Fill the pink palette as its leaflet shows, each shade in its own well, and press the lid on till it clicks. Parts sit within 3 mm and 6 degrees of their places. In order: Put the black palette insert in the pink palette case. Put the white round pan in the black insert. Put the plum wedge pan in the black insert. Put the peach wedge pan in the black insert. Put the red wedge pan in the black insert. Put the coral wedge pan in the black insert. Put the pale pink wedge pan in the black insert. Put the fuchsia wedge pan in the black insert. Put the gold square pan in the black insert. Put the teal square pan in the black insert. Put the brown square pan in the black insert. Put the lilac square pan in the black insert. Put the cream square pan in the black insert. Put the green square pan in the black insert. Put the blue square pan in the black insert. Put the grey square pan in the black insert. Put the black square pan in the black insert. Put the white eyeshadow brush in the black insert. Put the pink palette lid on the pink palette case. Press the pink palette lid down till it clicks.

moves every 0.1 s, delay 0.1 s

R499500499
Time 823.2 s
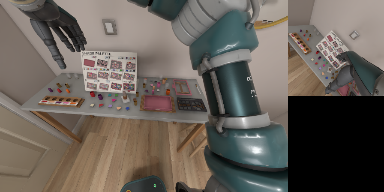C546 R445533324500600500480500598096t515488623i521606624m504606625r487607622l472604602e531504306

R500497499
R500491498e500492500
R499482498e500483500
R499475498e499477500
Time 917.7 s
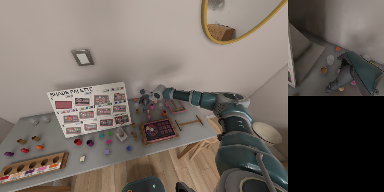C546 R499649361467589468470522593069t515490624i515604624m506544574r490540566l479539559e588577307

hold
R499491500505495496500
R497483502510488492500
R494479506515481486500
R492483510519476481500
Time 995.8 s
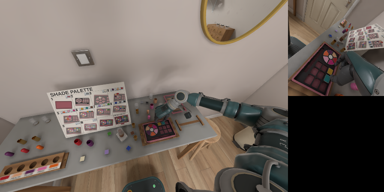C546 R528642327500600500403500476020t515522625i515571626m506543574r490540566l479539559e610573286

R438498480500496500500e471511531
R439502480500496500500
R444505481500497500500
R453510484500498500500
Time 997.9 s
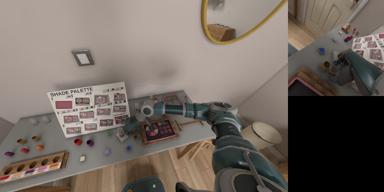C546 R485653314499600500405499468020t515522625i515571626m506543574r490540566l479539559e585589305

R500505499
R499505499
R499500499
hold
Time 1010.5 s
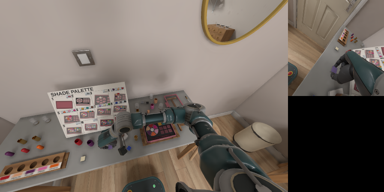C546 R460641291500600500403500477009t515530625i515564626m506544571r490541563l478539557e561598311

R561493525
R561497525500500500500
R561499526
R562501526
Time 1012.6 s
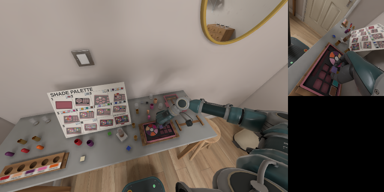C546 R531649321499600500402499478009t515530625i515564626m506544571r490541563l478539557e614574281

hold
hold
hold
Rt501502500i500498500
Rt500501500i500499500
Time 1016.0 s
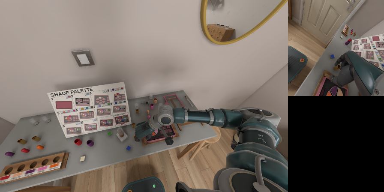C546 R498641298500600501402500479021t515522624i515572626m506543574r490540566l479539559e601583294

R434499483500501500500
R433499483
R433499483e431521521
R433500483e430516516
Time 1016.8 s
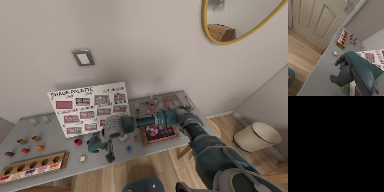C546 R445641285500600500402500481021t515522624i515572626m506543574r490540566l479539559e547601311

R449510487
R460514490
R474518493
R485519497
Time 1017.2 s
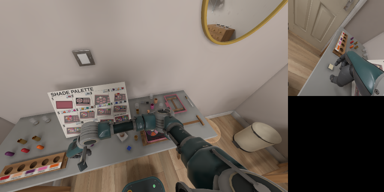C546 R424645280501600500402501481021t515522624i515572626m506543574r490540566l479539559e526604308

R494513499
hold
hold
R501500499
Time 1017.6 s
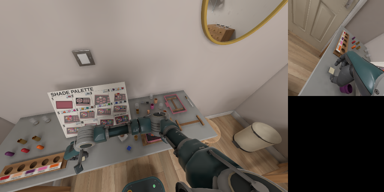C546 R419650279500600500402500481021t515522624i515572626m506543574r490540566l479539559e522606305

hold
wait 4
R500502499
R499504499500498500500
R499505499499497500500
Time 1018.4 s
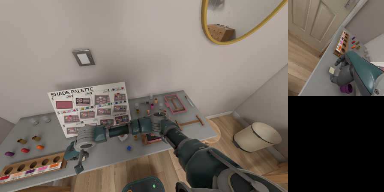C546 R419651279500600501402500482021t515522624i515572626m506543574r490540566l479539559e523607305

R499505499499497500500
R499505499
R499506499
R500505499
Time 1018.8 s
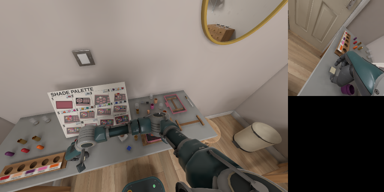C546 R419653279500600500402500478021t515522624i515572626m506543574r490540566l479539559e522607305

R500505499
R500505499
R500505499
R500505499
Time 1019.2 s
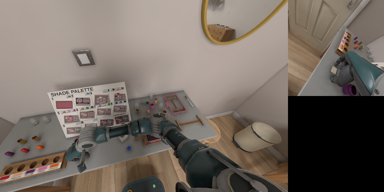C546 R419655279500600500402500478021t515522624i515572626m506543574r490540566l479539559e522608304

R500500499
hold
hold
hold
hold
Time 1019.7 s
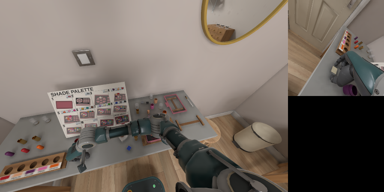C546 R419655279500600500402500478021t515522624i515571626m506543574r490540566l479539559e522608304

Ri499500500
Rt500502501i499497500
R501500500t500504501i499495500
Rt500505500i500494500
R500500500t500506500i500494500
Rt500506500i501494500
Rt500505500i501494500
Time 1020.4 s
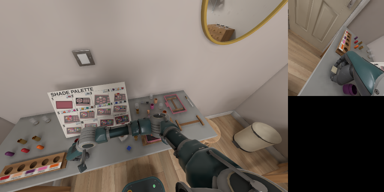C546 R419655279500600500402500478013t515527625i515565626m506543574r490540566l479539559e522608304

Rt500505500i501494500
Rt500504499i500496499
Rm500500498r500500499l500500499
Rm500500497r500501498l500500498
hold
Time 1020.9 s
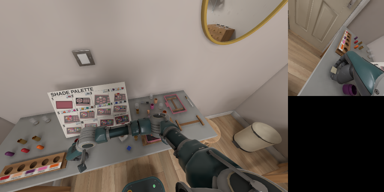C546 R419655279500600500402500478010t515528625i515562626m506544573r490540565l479539559e522608304

Rm500500498r500500498l500501498
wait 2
R501484499
R504468500
R518458504
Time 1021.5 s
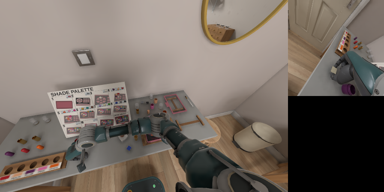C546 R419651279500600500402500478010t515528625i515562626m507544571r490540563l478540557e522607305

R536461508
R554475515
R565490520
R571499524500500500500
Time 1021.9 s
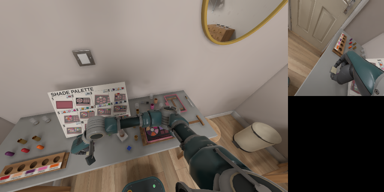C546 R435638284500600500402500478010t515528625i515562626m507544571r490540563l478540557e534602311

R571500525
R570501525e577482494
R569501525500499499500
R569501527
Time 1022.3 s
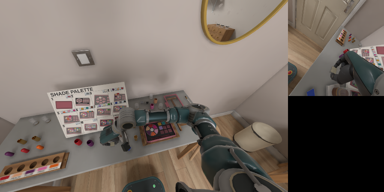C546 R464638294499600500402499478010t515528625i515562626m507544571r490540563l478540557e564598310

R569500527
R569500526
R568500526
R568501526
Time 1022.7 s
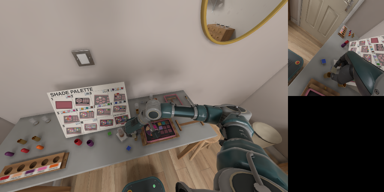C546 R496638306499600500403499477010t515528625i515562626m507544571r490540563l478540557e598585297

R568501527501500500500
R567502526
R564505525
R555509522500500499500e518481478
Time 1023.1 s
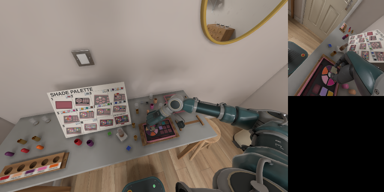C546 R520639316499600501403499478010t515528625i515562626m507544571r490540563l478540557e610577285

R545513518
R530517512
R518519506
R508512502
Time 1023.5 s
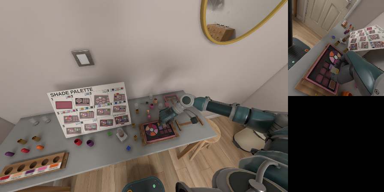C546 R537645322499600500403499478010t515528625i515562626m507544571r490540563l478540557e616572278

R502504500
hold
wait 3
R498499499
hold
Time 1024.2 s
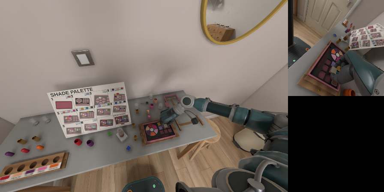C546 R538647323499600500403500477010t515528625i515562626m507544571r490540563l478540557e616572278

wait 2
R499500499
R499503499
R498505499
R498505499500501500500
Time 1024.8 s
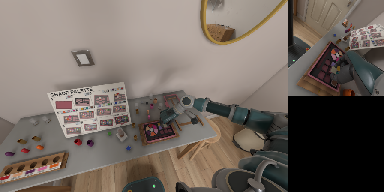C546 R538647323499600500403500477010t515528625i515562626m507544571r490540563l478540557e615573278

R499504499
hold
hold
hold
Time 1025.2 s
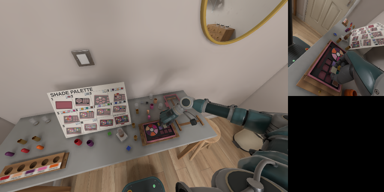C546 R538649323499600500402499478010t515528625i515562626m507544571r490540563l478540557e615573278

Rt500502500i500498500
Rt500499500i500499500
Ri500501500
Rt500498500i500502500
Rt500498500i500503500
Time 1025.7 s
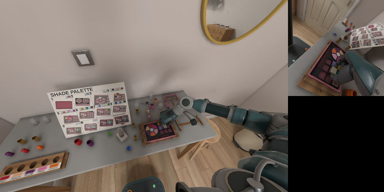C546 R538649323499600500402499478011t515527625i515563626m507544571r490540563l478540557e615573278

Rt500497500i499503500
Ri499505500m500500501r500500501l500500501
Rt500500499i500504499m500500502r500500502
Rl500500502
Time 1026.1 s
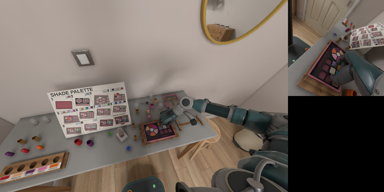C546 R538649323499600500402499478016t515524625i515566626m507544571r490540563l478540557e615573278

Ri500501500m500500502r500500502
R499498499
R499496499r500500501l501499501
R499493499
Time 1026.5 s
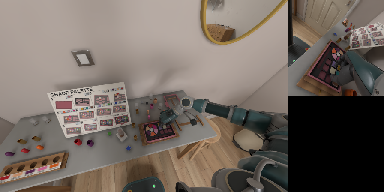C546 R537649323499600500402499478016t515525624i515569626m507544573r490540565l478540559e615573278

R499492499
R499493499
hold
Rm499500501
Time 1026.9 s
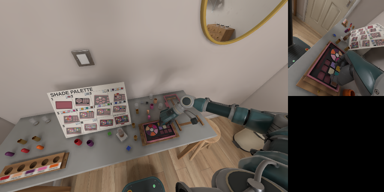C546 R537646323499600500402499478016t515525624i515569626m507544573r490540566l479539559e616572278

hold
Rm500500501
R499491499t500497500i500502499
R499477499
R491465498501499500500i500502500
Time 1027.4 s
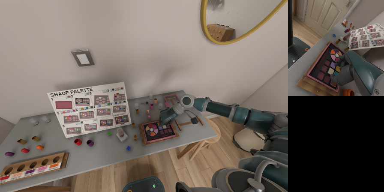C546 R537644323499600500402499478018t515524624i515570625m506544574r490540566l479539559e616571277

R475459495500497500500
R456464494500495500500
R442475493500493499500e475513536
R434487492500491499500e465517544
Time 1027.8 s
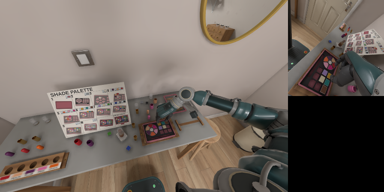C546 R528631322499600501403499475020t515522624i515571626m507544574r490540566l479539559e614571282

R431493491500490500500e457519546
R430497491500490501500e451519544
R430499491500490500500
R430500491500489500500
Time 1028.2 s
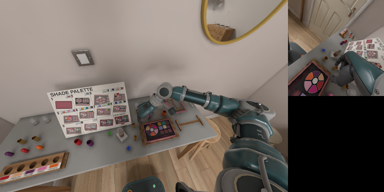C546 R501627319500600500407500462020t515522624i515571626m507544574r490540566l479539559e597578300

R430500491500489500500
R431501491500490501500e436509527
R431504491500491501500e433506522
R435513493501492501500
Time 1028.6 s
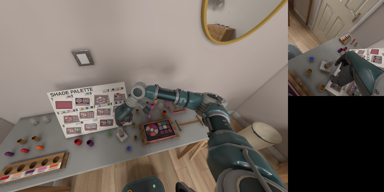C546 R473627316500600500414500449020t515522624i515571626m507544574r490540566l479539559e571584314

R442524493501493500500
R458534495
R477540497500498501500
R493540499
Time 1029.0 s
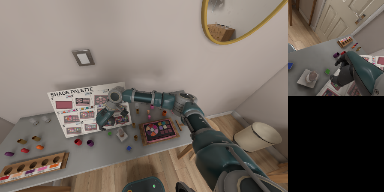C546 R450636314501600500420500441020t515522624i515571626m507544574r490540566l479539559e548588318

R500534499
R500522499
hold
R499502499
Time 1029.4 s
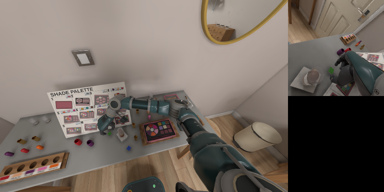C546 R448649314500600499420499440020t515522624i515571626m507544574r490540566l479539559e545595315

hold
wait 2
R500500499501501500500
R499501499501503500500
R498503498500505499500e502498501
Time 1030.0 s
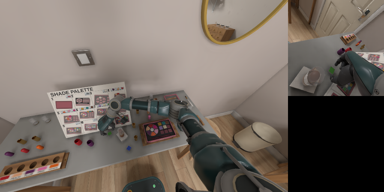C546 R448650314499600500420499441020t515522624i515571626m507544574r490540566l479539559e545596314

R498505497500507499500
R498505498500507500500
R499505498500504500500
R500505499
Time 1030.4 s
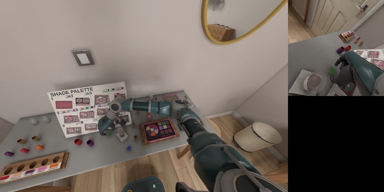C546 R448652314500600500415500447020t515522624i515571626m507544574r490540566l479539559e546595315

R499505499
R499505499
R499505499
R500505499
